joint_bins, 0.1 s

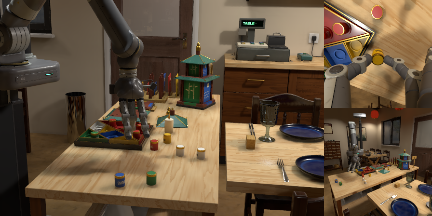R joints -10 36 -1 108 -10 41 34, 577 85 100, 1 0 -100, 81 -59 0, 24, tips 0 -25 175, 30 111 168, 0 22 178, -30 112 167. Torso joints 816. Base. Camera 1417 -949 515, -54 80 -25, 83 56 2

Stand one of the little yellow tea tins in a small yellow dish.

122 125 128 136 130 122 136 16 128 128 128 128 128 128 128 128 128 128 126 129 128 128 128 128
